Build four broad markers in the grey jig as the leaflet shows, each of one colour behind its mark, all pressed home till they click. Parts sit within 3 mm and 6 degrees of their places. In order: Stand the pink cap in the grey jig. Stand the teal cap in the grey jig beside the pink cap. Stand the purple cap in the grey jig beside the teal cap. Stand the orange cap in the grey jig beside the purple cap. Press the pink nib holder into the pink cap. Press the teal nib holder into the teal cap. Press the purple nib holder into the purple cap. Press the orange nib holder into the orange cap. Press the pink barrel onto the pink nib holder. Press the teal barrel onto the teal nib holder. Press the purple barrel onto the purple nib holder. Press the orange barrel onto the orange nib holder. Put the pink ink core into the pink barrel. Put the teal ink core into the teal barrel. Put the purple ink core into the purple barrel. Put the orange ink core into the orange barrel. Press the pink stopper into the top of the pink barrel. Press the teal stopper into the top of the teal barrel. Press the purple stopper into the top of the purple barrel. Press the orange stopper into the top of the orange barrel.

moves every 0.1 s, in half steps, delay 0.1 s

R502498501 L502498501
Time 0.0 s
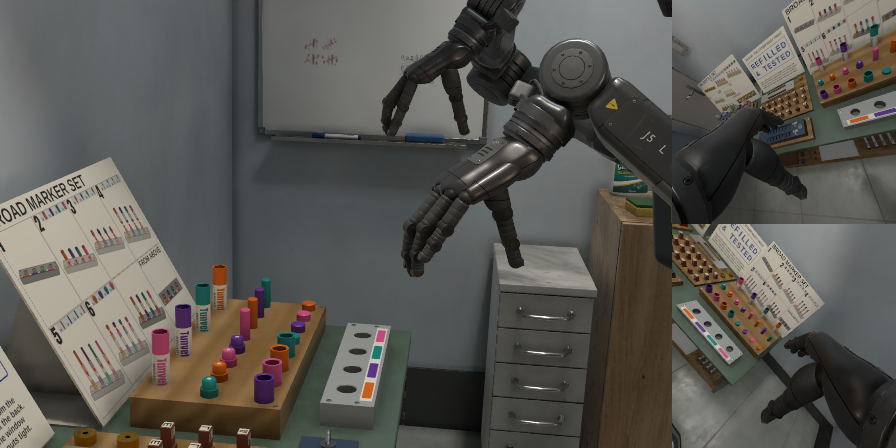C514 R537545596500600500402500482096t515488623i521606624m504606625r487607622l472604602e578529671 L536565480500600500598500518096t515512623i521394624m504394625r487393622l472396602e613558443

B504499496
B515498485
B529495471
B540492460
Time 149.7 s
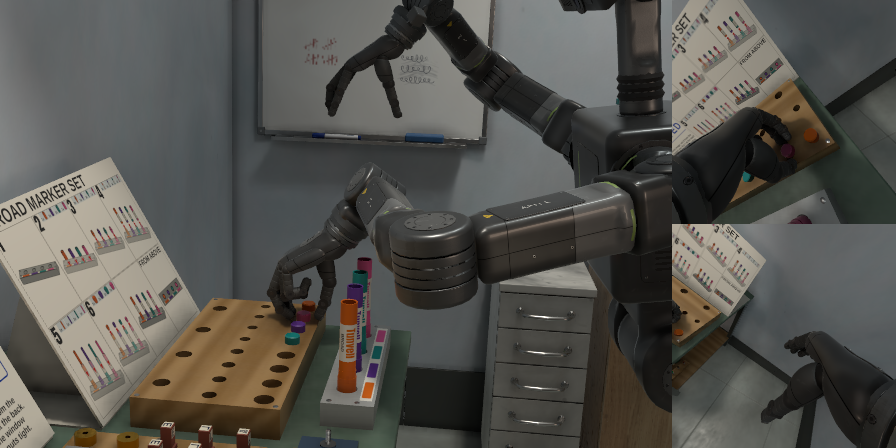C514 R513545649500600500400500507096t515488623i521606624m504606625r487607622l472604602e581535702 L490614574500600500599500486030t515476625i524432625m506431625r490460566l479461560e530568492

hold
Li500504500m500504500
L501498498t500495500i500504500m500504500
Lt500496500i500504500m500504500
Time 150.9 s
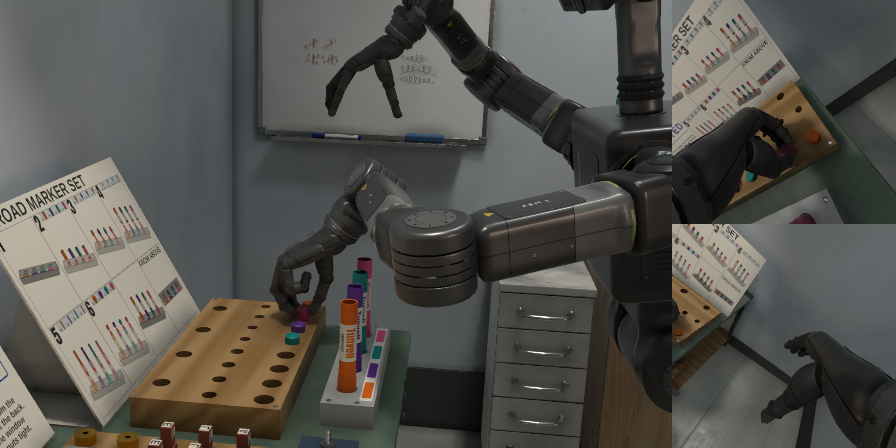C514 R513545649500600500400500507096t515488623i521606624m504606625r487607622l472604602e581535702 L490612574500600500599500486014t515467624i524439625m505437625r490460563l479461557e530568492

L519410493r500500497e496452494
L530400488t502482494i498509497r500499497l500500498e499446488
L546402482e502448486
L559410477t502479492i498511496m500511495r500499497l500500498e507454481
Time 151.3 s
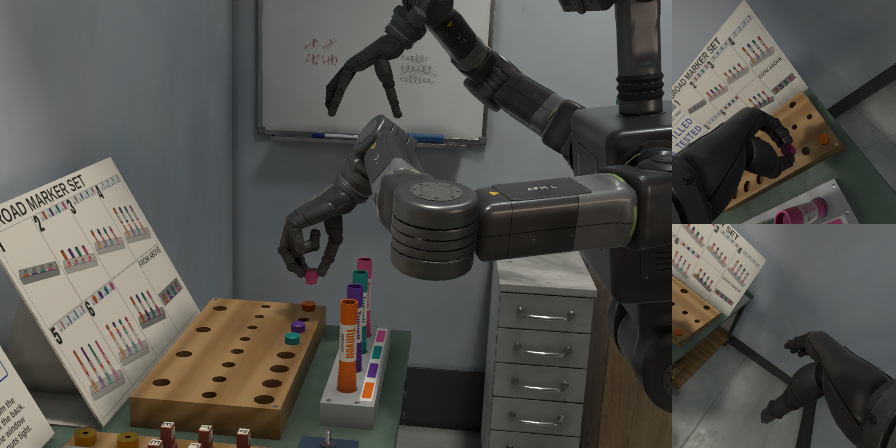C514 R513545649500600500400500507096t515488623i521606624m504606625r487607622l472604602e581535702 L494594572500600500599500486013t515466624i524439625m506437625r490460559l479460554e529559491

L565426473t503476491i498512496m500512495l500499498e508462482
L568446472t503474489i498513495m500513494r500499498e510472478
L562470476e508484477
L549492481r499498499l500499499
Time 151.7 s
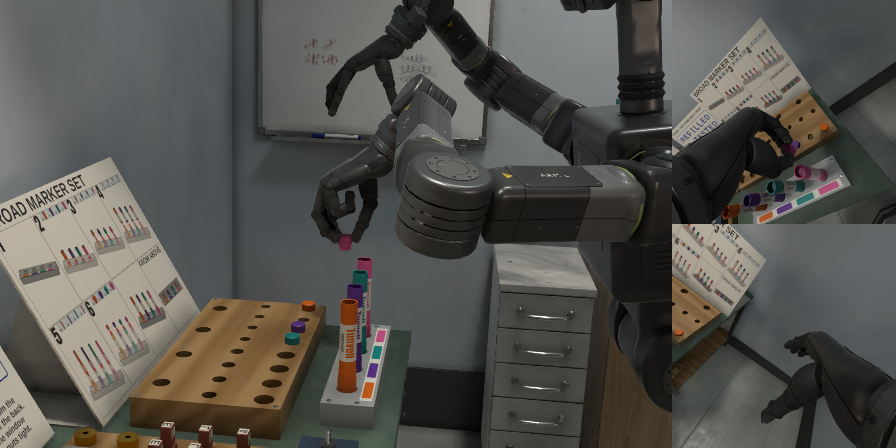C514 R514545649500600500400500507096t515488623i521606624m504606625r487607622l472604602e581534702 L507581567499600500599501486013t515466624i524439625m506437625r490459557l478459552e531551487

L533510487
L517516492t502482494i499509497m499510496
L506514496
L503506499
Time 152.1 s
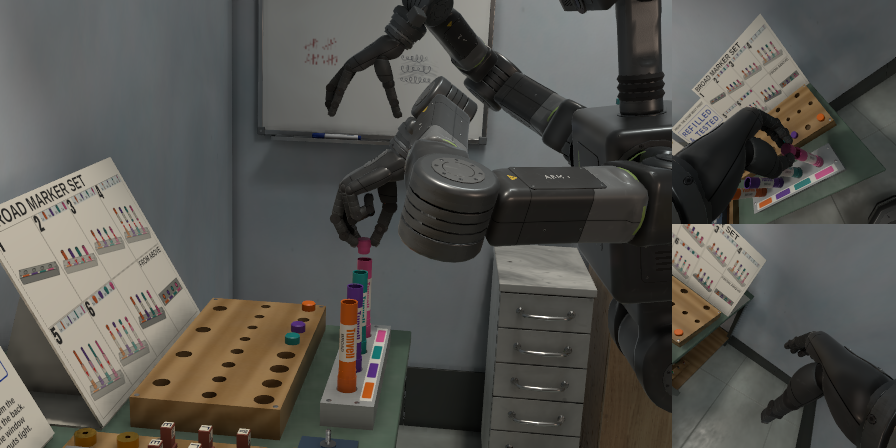C514 R513545649500600500400500507096t515488623i521606624m504606625r487607622l472604602e581535702 L513582565500600500599500486013t515466624i524439625m506437625r490457556l478458551e532551484

Li498508497m500509496
hold
hold
hold
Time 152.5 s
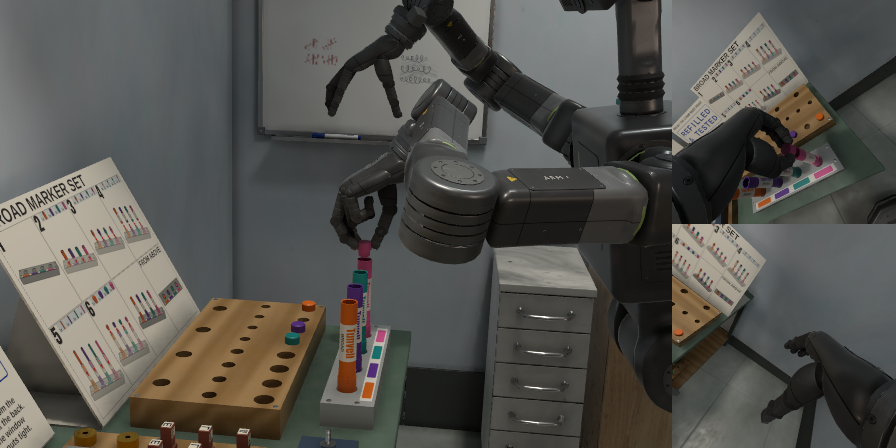C514 R513545649500600500400500507096t515488623i521606624m504606625r487607622l472604602e581535702 L513583565500600500599500486013t515467624i524439625m506437625r490457556l478458551e532552484

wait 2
L503500499
L504500500499500502500
L506502501
L504506500499500502500
L503510499
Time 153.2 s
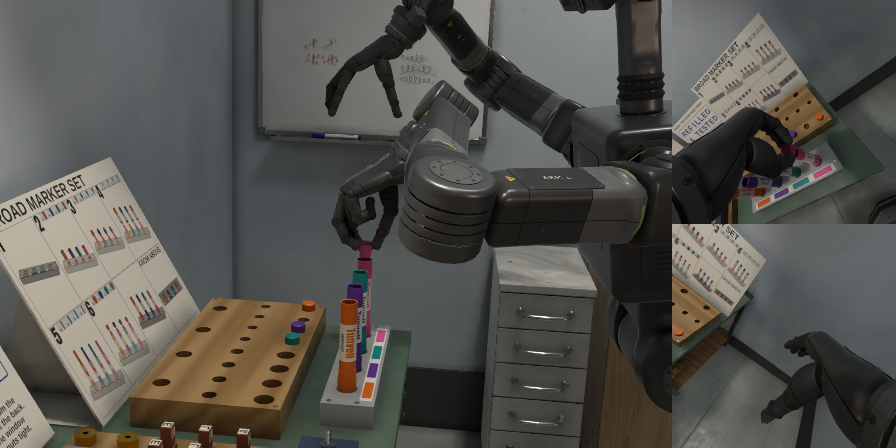C514 R513545649500600500400500507096t515488623i521606624m504606625r487607622l472604602e581535702 L513583566499600499599501486013t515467624i524439625m506437625r490457556l478458551e532552485

L501510498
L502508496
L504508497
L504508497
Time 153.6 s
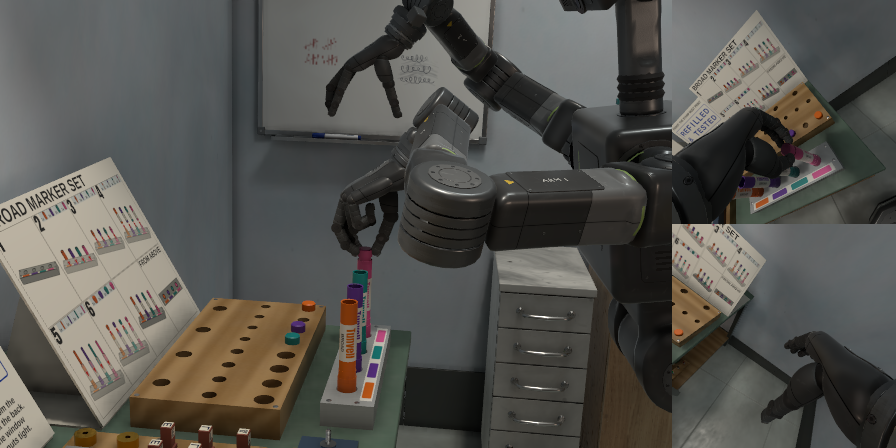C514 R513545649500600500400500507096t515488623i521606624m504606625r487607622l472604602e581535702 L513586566499600499599501486013t515467624i524439625m506437625r490457556l478458551e532553485

L503508499
L501508498
L503510499t502480493i498509497m499510496
L504514497498500499500t502477491i498511496m499512495
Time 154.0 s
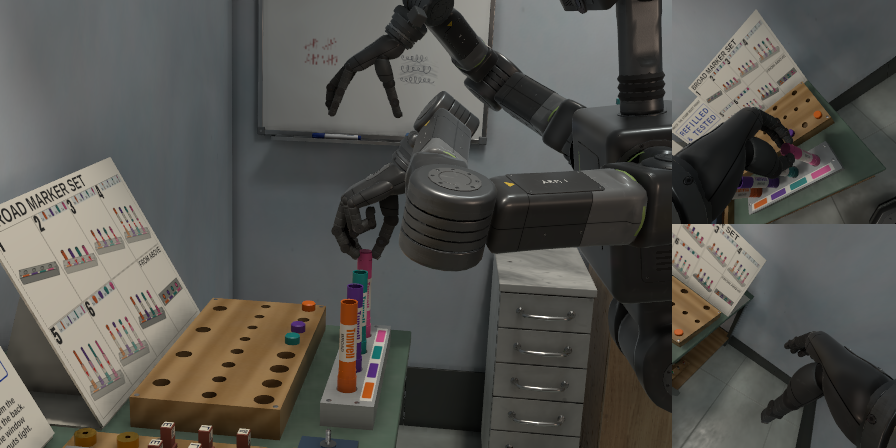C514 R514545649500600500400500507096t515488623i521606624m504606625r487607622l472604602e581535702 L513587566498600499599501486013t515467624i524439625m506437625r490457556l478458551e532554485

L504516497t503474490i498512496m499513495
L502520496
L502522496
L502526496t504474489
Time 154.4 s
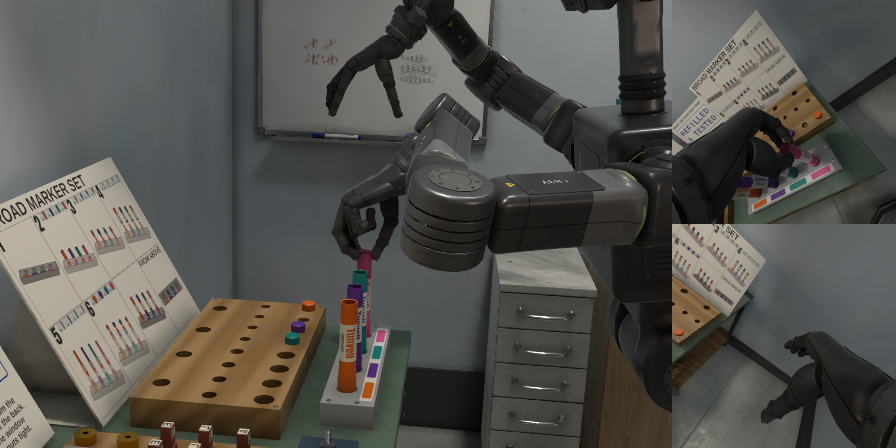C514 R514545649500600500400500507096t515488623i521606624m504606625r487607622l472604602e581535702 L513587566498600499599502486012t514466624i524440625m505437624r490457556l478458551e532554485

L502528496
L504530497
L502498496499500497500
hold
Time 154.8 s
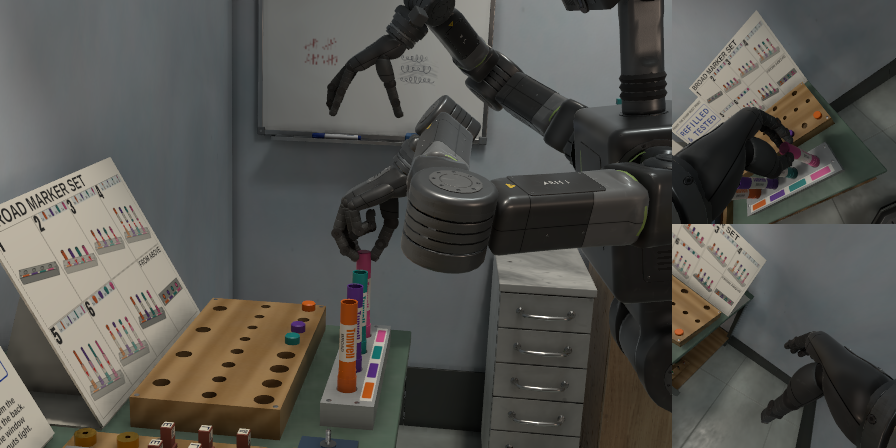C514 R514545649500600500400500507096t515488623i521606624m504606625r487607622l472604602e581535702 L513588566497600499599503486011t514465623i525440625m505437624r490457556l478458551e532555485

hold
hold
hold
hold
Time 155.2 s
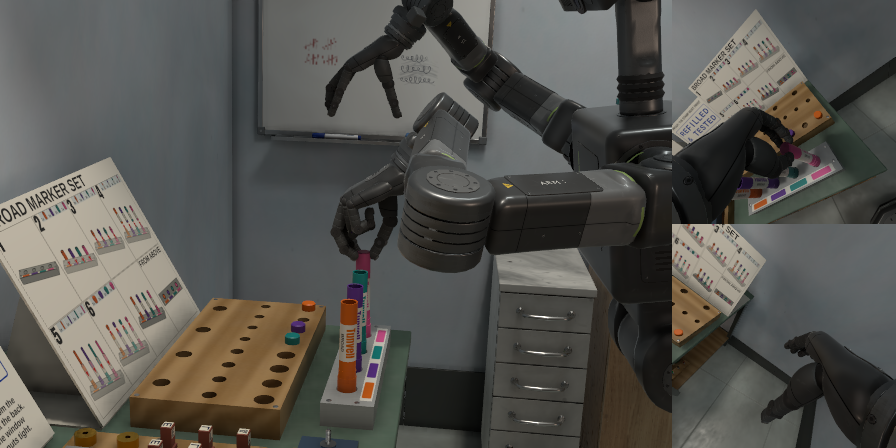C514 R513545649500600500400500507096t515488623i521606624m504606625r487607622l472604602e581535702 L513587566498600499599502486012t515465623i525439625m505437625r490457556l478458551e532555485

hold
L504502497t502487496i498506498m501507498
L504500497t500501500i500501500m500501500
Li500499500m500499500
L502498496t500501500i500498500m499498500
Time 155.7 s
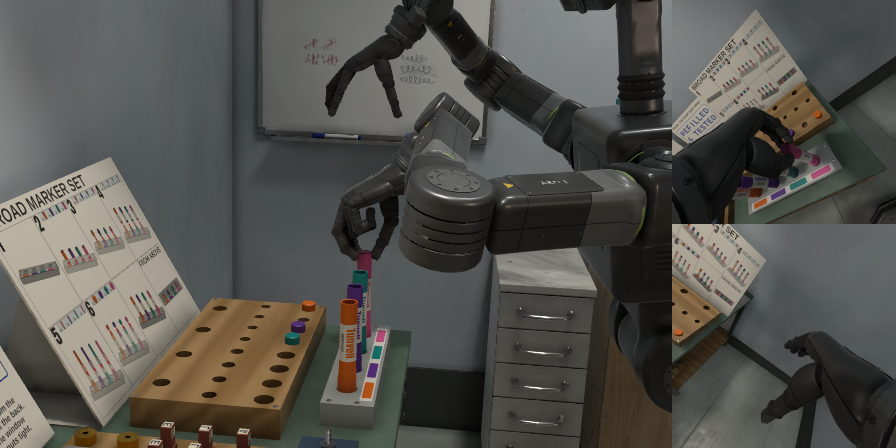C514 R513545649500600500400500507096t515488623i521606624m504606625r487607622l472604602e581535702 L513587566498600499599502486014t514467624i525439625m505436625r490457556l478458551e532555485

L502486496t500501500i500497500m500497500
L496472494t500502500i500497500m500497500
L481462484t500507500i500494500m501494500r500501504l500501503
L462466473501500498500i499495500m501496500
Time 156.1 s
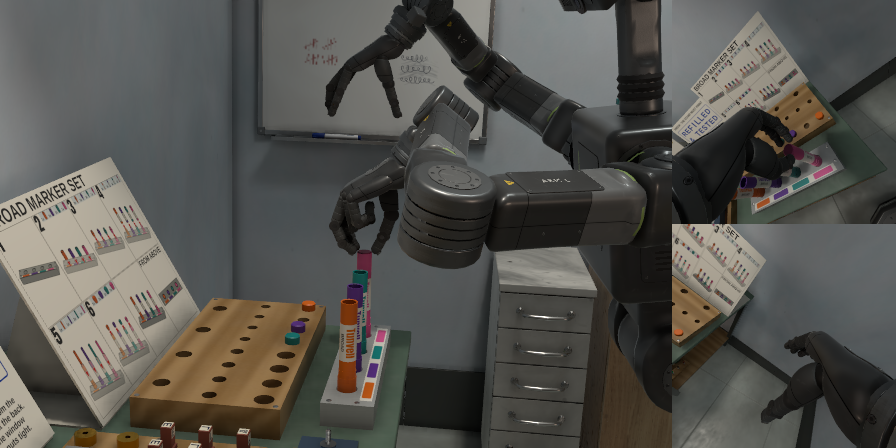C514 R513545649500600500400500507096t515488623i521606624m504606625r487607622l472604602e581535702 L513584565498600499599501486019t514469624i525435625m505433625r490457556l478458551e532553485

L439486461i499497500m501499500r500502507l501502506
L425512452l500501503
L423542451r500499503l500500503
L432564457502500501500r500500502l500500502e521534464
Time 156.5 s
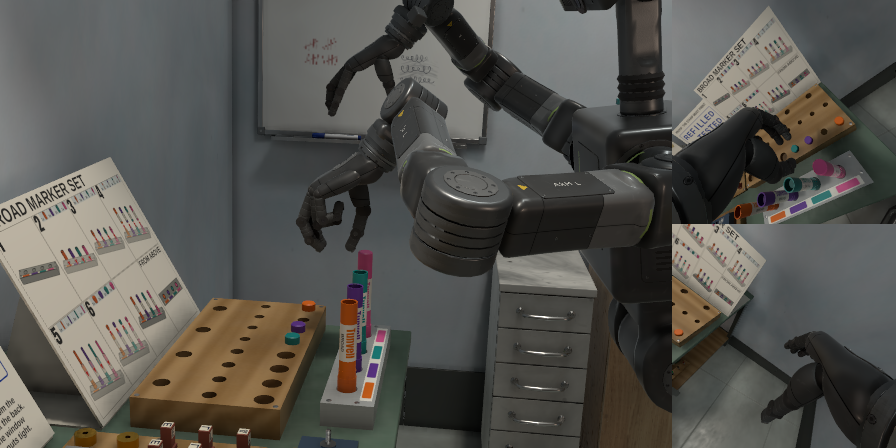C514 R514545649500600500400500507096t515488623i521606624m504606625r487607622l472604602e581535702 L500583557500600499599500486028t514474624i524431625m506431625r490459563l478460556e535554479

L445582466r500500502
R503498499 L460590472502500501500r500501503
L475588482r500500501l501500501
L485580489r500501501
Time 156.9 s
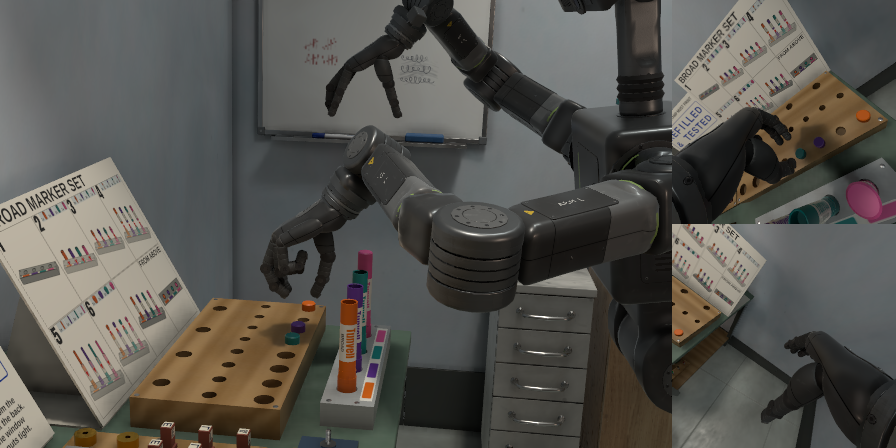C514 R513545649500600500400500507096t515488623i521606624m504606625r487607622l472604602e581535702 L489600551500600500599500486028t514474624i524431625m506431625r490459565l478460558e538562473

L494564495
L499546497l500501501
L501532498
L503522499
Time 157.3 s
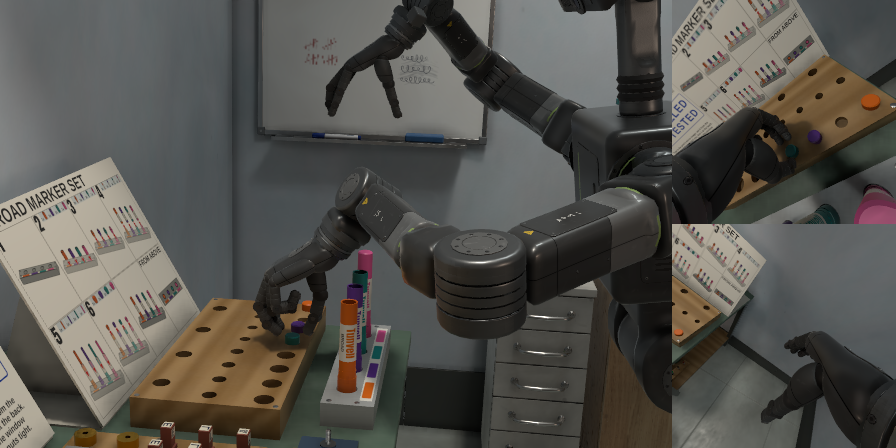C514 R513545649500600500400500507096t515488623i521606624m504606625r487607622l472604602e581535702 L487612550500600500599500486028t514475624i524431625m506431625r490460566l478461559e540569472

hold
hold
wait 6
L500498500t501497500i500504500m500505500e500492500
L498498499
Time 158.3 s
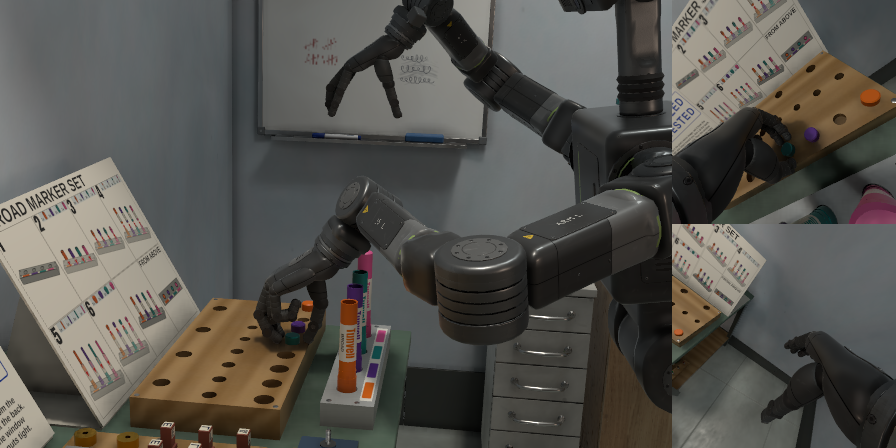C514 R513545649500600500400500507096t515488623i521606624m504606625r487607622l472604602e581535702 L487614550500600500599500486028t514475624i524431625m506431625r490460566l478461560e541570472

Li500505500
Lt500497501i500505500m500505500
Li500505500m500505500
Lt500497500i500505500
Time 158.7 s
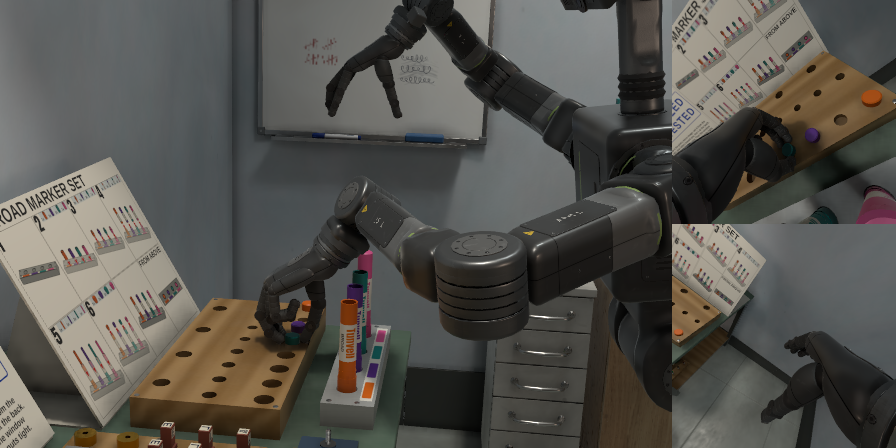C514 R513545649500600500400500507096t515488623i521606624m504606625r487607622l472604602e581534702 L487614550500600500599500486020t515471624i524437625m506436625r490460566l478461560e540569472

Lt500500499i500505500
Lt501489497i499504498m500504498r500500499l501500499
Lt502478493i498508497m500509496r500500497l501500497
L503492499t503470489i497512495m500512494
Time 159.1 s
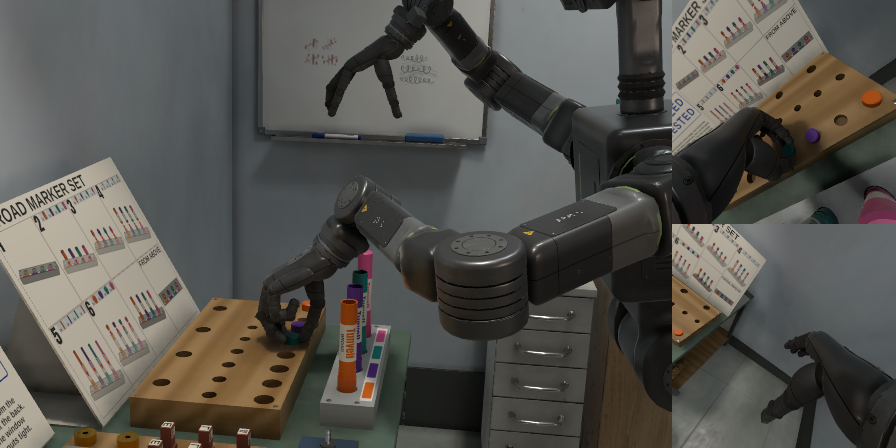C514 R513545649500600500400500507096t515488623i521606624m504606625r487607622l472604602e581534702 L487614550500600500599500486016t515471624i524440626m506440625r490460566l478461559e540569472

L503476499r500500497
L505452498i497514495m499513494r500500497l501499497
L508430497
L519412498r500500497
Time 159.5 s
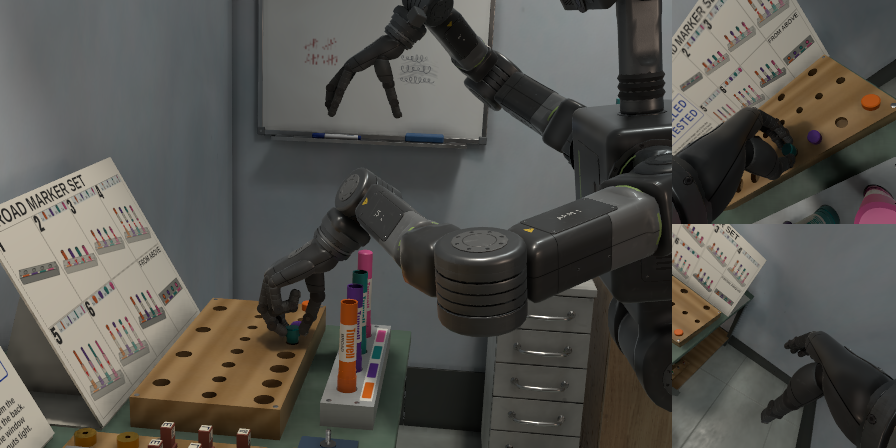C514 R513545649500600500400500507096t515488623i521606624m504606625r487607622l472604602e581534702 L487610550500600500599500486013t515468624i524439625m506440625r490460562l479461556e540567472

L531402499i498515494r500499497l500500498
L547402498e499450493
L561410497t502474490r500499497l500500498e502450492
L568426496
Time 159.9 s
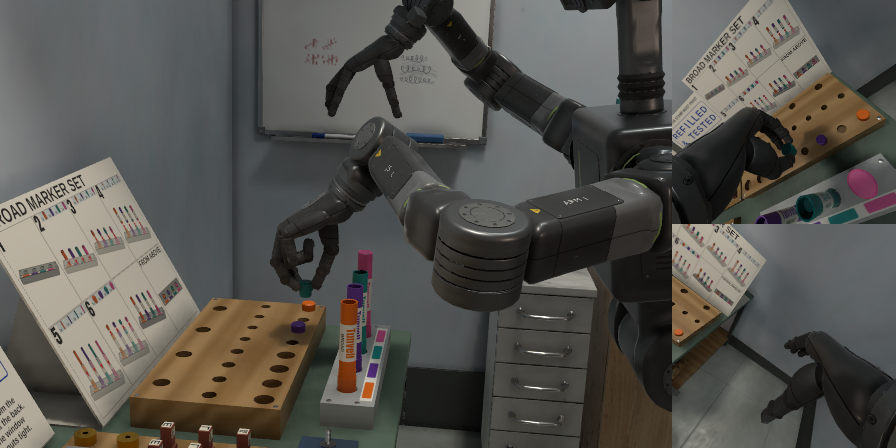C514 R513545649500600500400500507096t515488623i521606624m504606625r487607622l472604602e581535702 L493592550499600500599501486013t515467624i524439625m505440625r490460559l479460553e540559471

L572446496
L566470495r500499499l500499499
L554494497
L534508498
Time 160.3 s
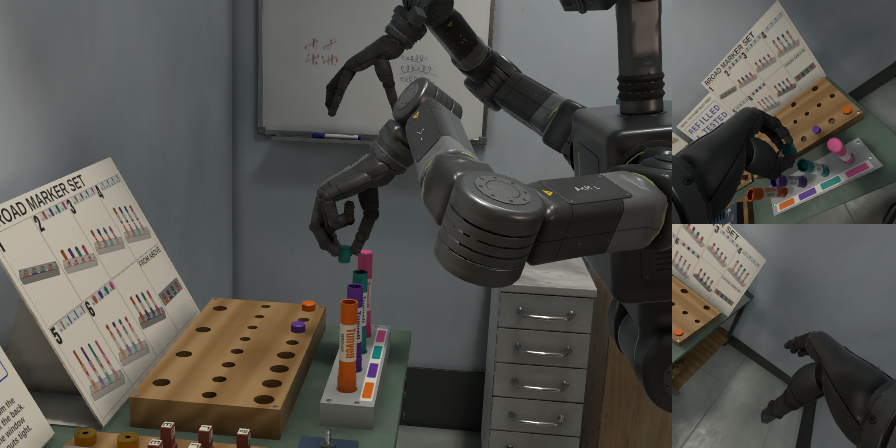C514 R514545649500600500400500507096t515488623i521606624m504606625r487607622l472604602e581535702 L506580549499600500599501486013t515468624i524440625m505440625r490459557l479460552e541553469

L516516499r500499499l500499499
L504512500
L503506499
hold
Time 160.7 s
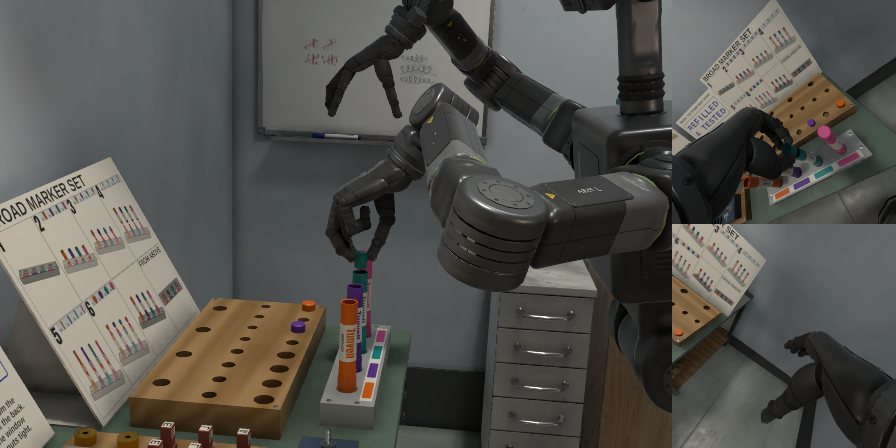C514 R513545649500600500400500507096t515488623i521606624m504606625r487607622l472604602e581535702 L511583549500600500599500486013t515468624i524440625m505440625r490458556l478458551e541554469

L503498499
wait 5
L502500501
L502504501499500502500
L502508501
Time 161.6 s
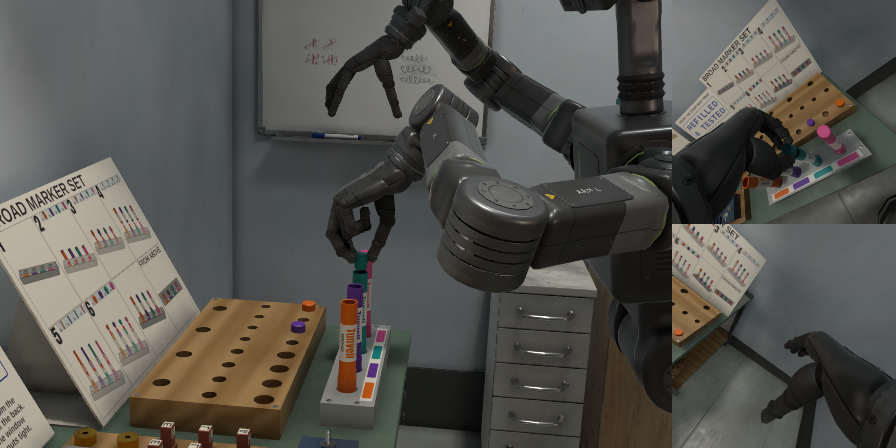C514 R513545649500600500400500507096t515488623i521606624m504606625r487607622l472604602e581535702 L511583549500600500599500486013t515468624i524440625m505440625r490458556l478458551e541554469

L503510499
L503510499t501475490r499499500
L504508497
L504508497
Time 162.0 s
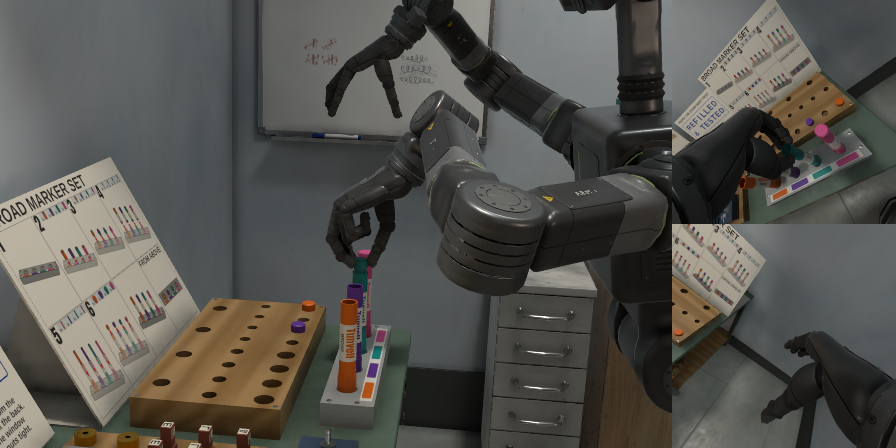C514 R513545649500600500400500507096t515488623i521606624m504606625r487607622l472604602e581535702 L511585549499600500599501486013t515468624i524440625m505440625r490458556l478458551e541555469

L501508498
L501508498
L503510499
L503512499
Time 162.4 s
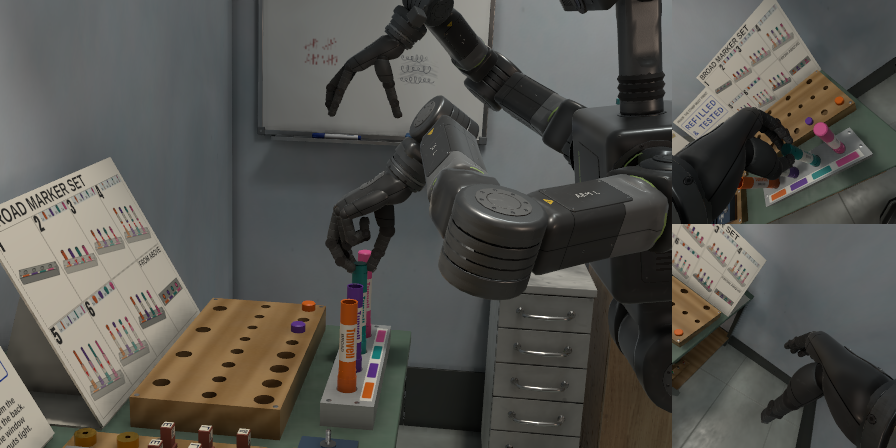C514 R514545649500600500400500507096t515488623i521606624m504606625r487607622l472604602e581535702 L511587549499600500599501486013t514468624i524440625m505440625r490457556l478458551e542556468

L503516499
L504520497
L504522497
L502526496t504473489i498513495
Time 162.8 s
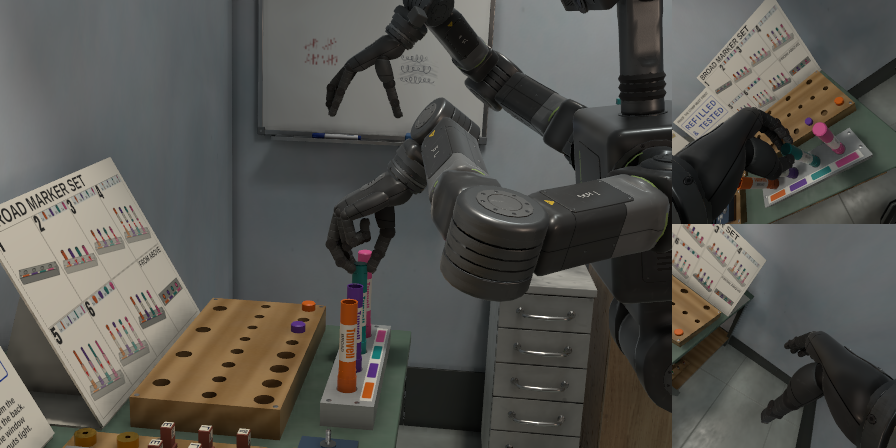C514 R514545649500600500400500507096t515488623i521606624m504606625r487607622l472604602e581535702 L511587550498600500599502486012t514468624i524440625m505441624r490457556l478458551e542557468

L502528496
L499500497500500500500
L501500498499500497500
hold
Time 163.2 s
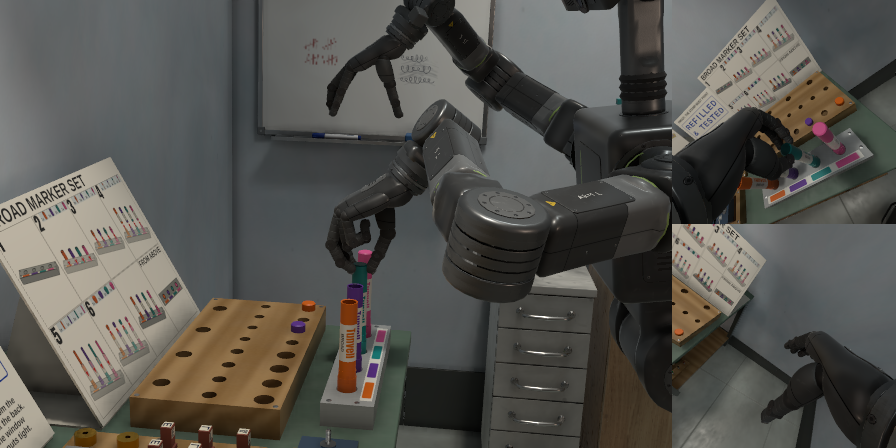C514 R514545649500600500400500507096t515488623i521606624m504606625r487607622l472604602e581535702 L511587549498600500599502486012t514467624i525440625m505440624r490457556l478458551e542557468

hold
hold
hold
L504502497t503475491
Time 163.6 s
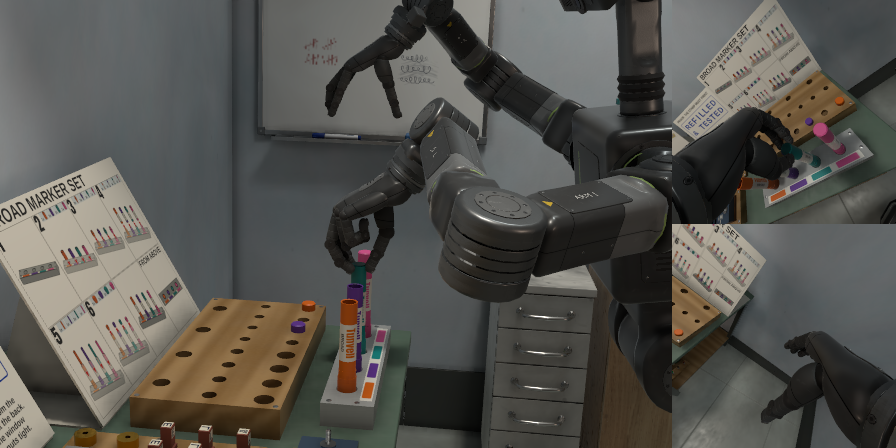C514 R513545649500600500400500507096t515488623i521606624m504606625r487607622l472604602e581535702 L510587549498600500599502486012t514467623i525440625m505440625r490457556l478458551e541557468

L504500497499500497500t501488496i498506498m500506497
Lt500500499i500499500m500500501
L503500499t500501500m500499500
L503498499t500501500i500498500m500498500
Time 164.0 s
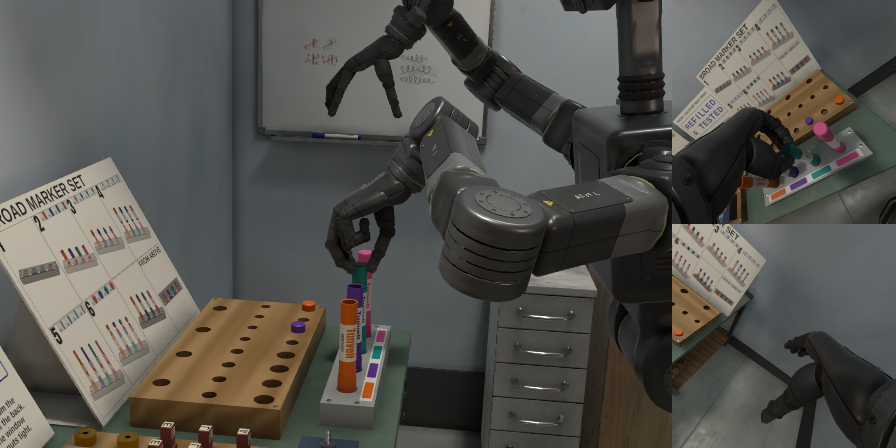C514 R513545649500600500400500507096t515488623i521606624m504606625r487607622l472604602e581535702 L511587549499600500599501486014t514468624i525439625m505440625r490457556l478458551e541557469

L503486499t500501500i500498500m500498500
L500472500t500502500i500497500m500496500
R503498499 L485462508t500506500i500494500m501493500r500501502l500501501
L467466520t501505501i499495500r500502506l501502505
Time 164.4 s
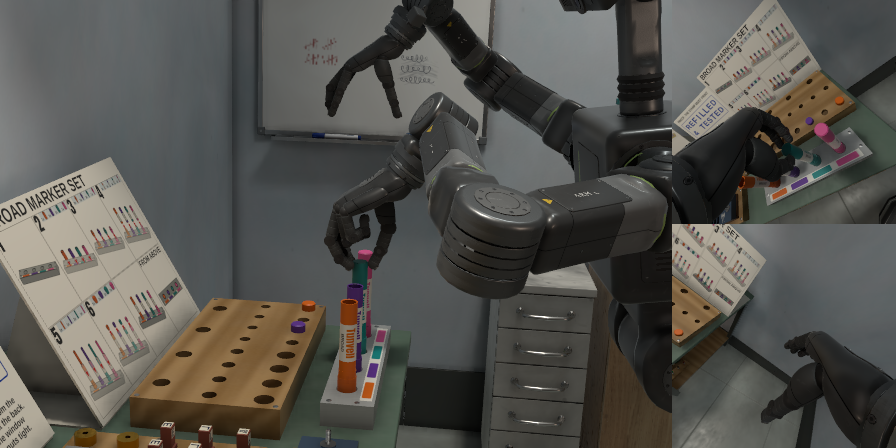C514 R513545649500600500400500507096t515488623i521606624m504606625r487607622l472604602e581535702 L511585549500600499599500486019t514470624i525437625m505437625r490457556l478458551e541556469

L443482533r500501504l500502504
L428504541m501499500r500501503l501501506
L427536543r501502504
L437562537502500501500l501500504e481528535
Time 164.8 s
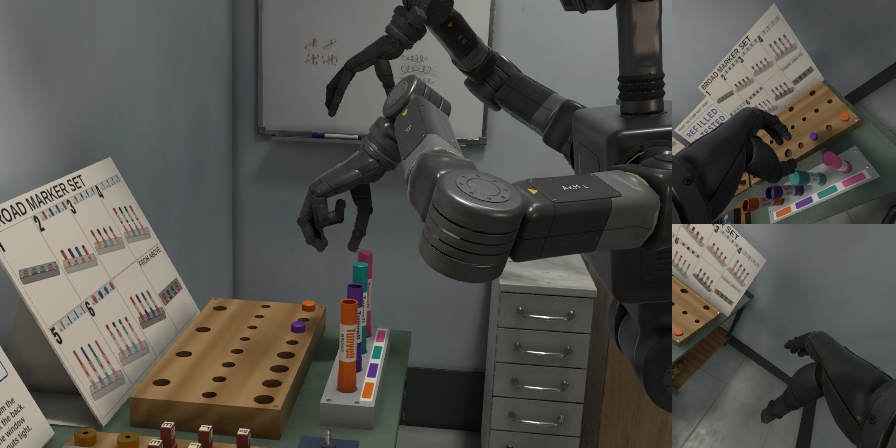C514 R513545649500600500400500508096t515488623i521606624m504606625r487607622l472604602e581535702 L500581556500600499599500486029t515475625i524432625m506431625r490459561l478460555e536554476

L455584525r500501503e491538520
L469596514r500500502
L486596507
L495584502r500499501
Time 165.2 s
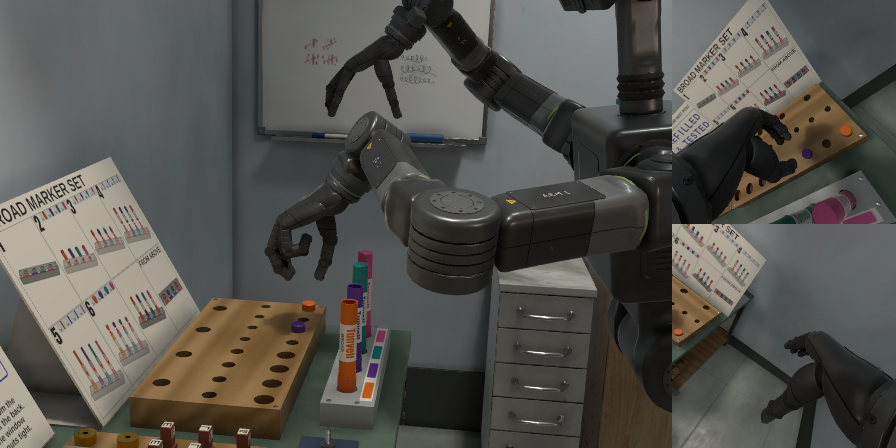C514 R513546649500600500400500507096t515488623i521606624m504606625r487607622l472604602e581535702 L490597562500600500599500486029t515475625i524432625m506431625r490461565l479460559e533561482

L500564500
L501550498
L503534499
L503522499
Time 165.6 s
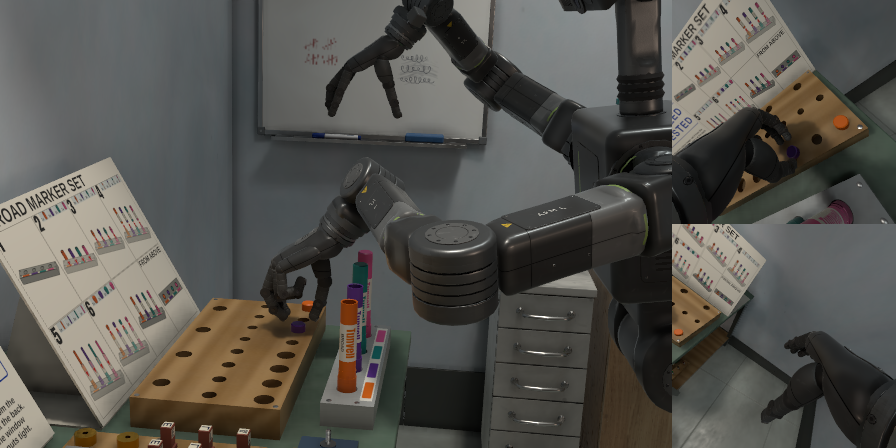C514 R513545649500600500400500507096t515488623i521606624m504606625r487607622l472604602e581535702 L489611562500600500599500486029t515475625i524432625m506431625r490460566l479460559e535569482

hold
L501502498
hold
hold
hold
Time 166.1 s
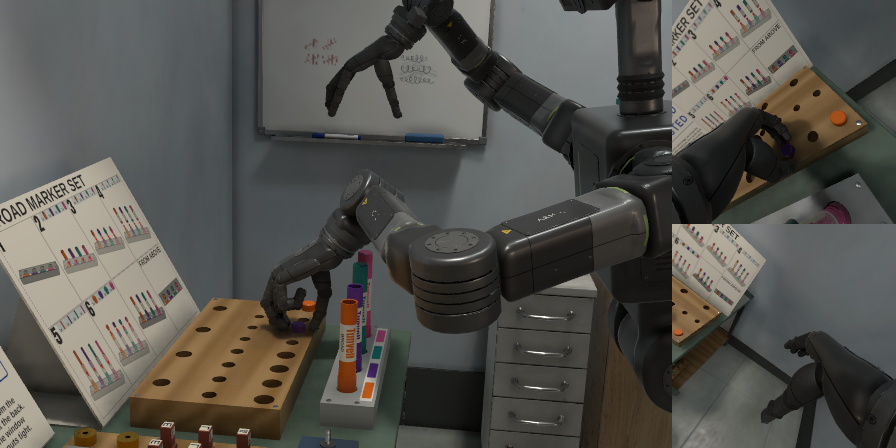C514 R513545649500600500400500507096t515488623i521606624m504606625r487607622l472604602e581535702 L489615562500600500599500486029t515475625i524432625m506431625r490460566l479460559e535571482

L502498496t500494500i500504500m500505500
hold
Lt500499500i500504500m500505500
Li500504500m500505500
Li500504500m500505500
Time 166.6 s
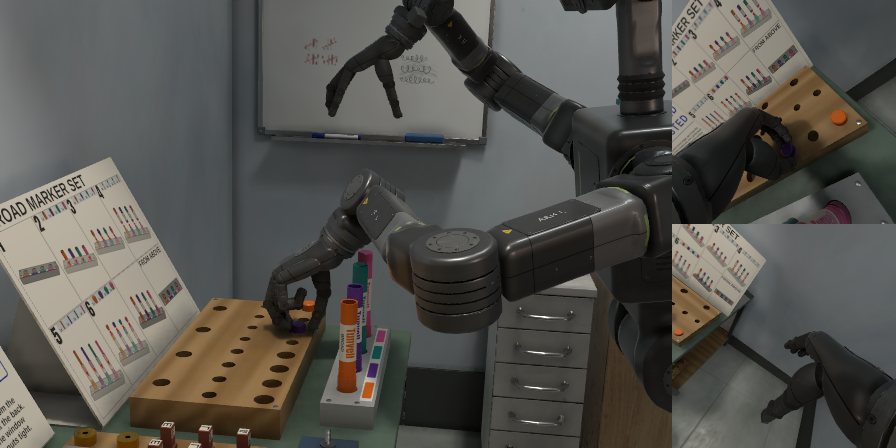C514 R514545649500600500400500507096t515488623i521606624m504606625r487607622l472604602e581535702 L489614562500600500599500486023t515473625i524436625m506436625r490460566l479460559e535571482

Li500504500m500505500
Li500505500m500499500
Li500505500
Lt500492498i499502499m500504498
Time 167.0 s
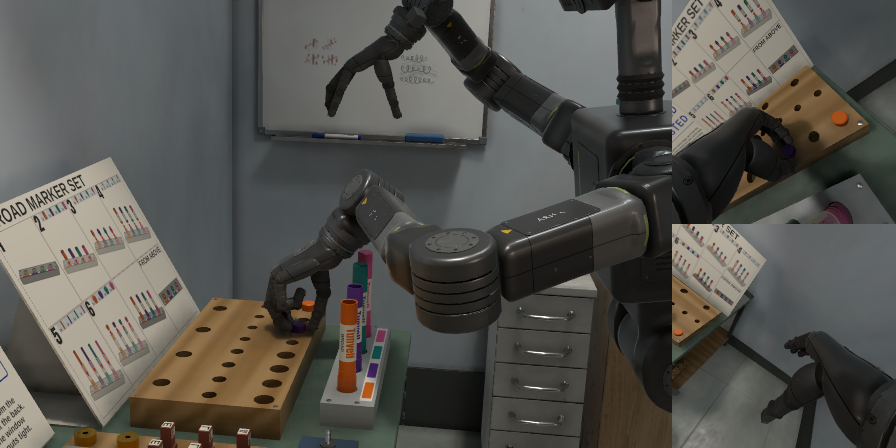C514 R513546649500600500400500507096t515488623i521606624m504606625r487607622l472604602e581535702 L488614562500600500599500486021t515474625i524440626m507438626r490460566l479460559e535571482

Lt501481495i498507497m499510496r500500498l500500498
Lt503473490i497511495m499514494r500500497
Lt503474490i498513495m499514494l501500497
L501490498t501483495i498509497m500510496r500500497
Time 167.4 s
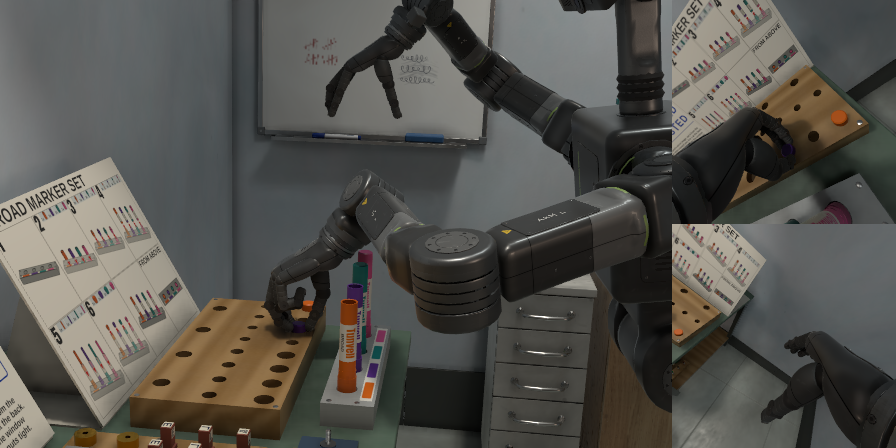C514 R513546649500600500400500507096t515488623i521606624m504606625r487607622l472604602e581535702 L489615562500600500599500486013t516469623i524440625m506440625r490460563l479460557e535571482

L501476498r500500497l501499498e496482500
L504452497l500500498
L504428495t501481494r500500497l500500498
L508410488t501480493i499510496l500500498
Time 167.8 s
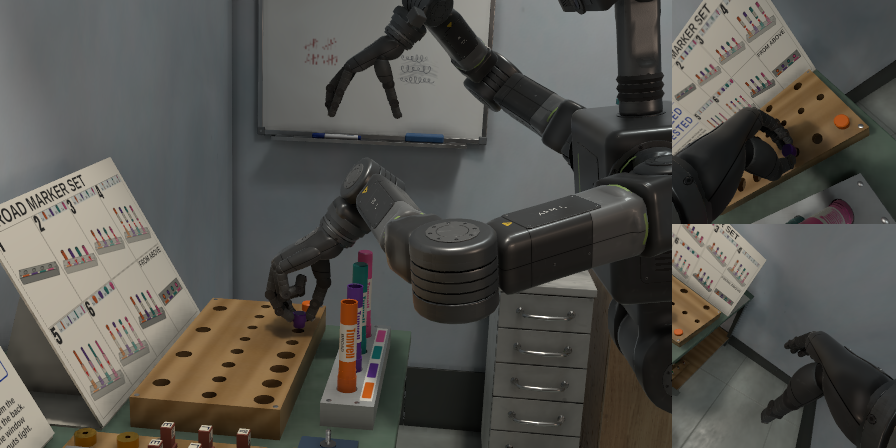C514 R513546649500600500400500507096t515488623i521606624m504606625r487607622l472604602e581535702 L489608562500600500599500486014t516470624i523440625m507441625r490460561l479460555e534568481

L515402478r500499497l500499498
L526404463t501480493m499511495l500499498e512450475
L537412449t501479492l500499498e523452456
L548428434t501478492i498511496m499512495r499499499
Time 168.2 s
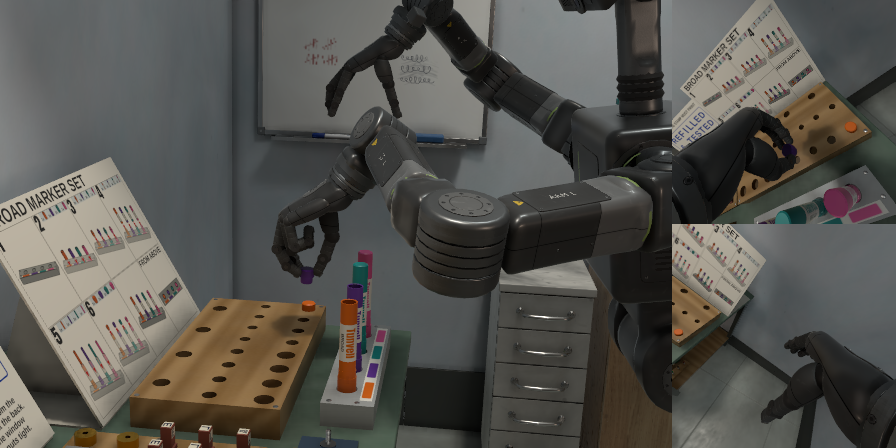C514 R513545649500600500400500507096t515488623i521606624m504606625r487607622l472604602e581535702 L492589557499600500599501486013t516469624i524441625m506440625r491459558l479459552e535559478

L555448424t501475491i497512496m499513494l500499499
L554466422r499499499
L552484427r500499499
L544498439499500497500i498513495r500498499
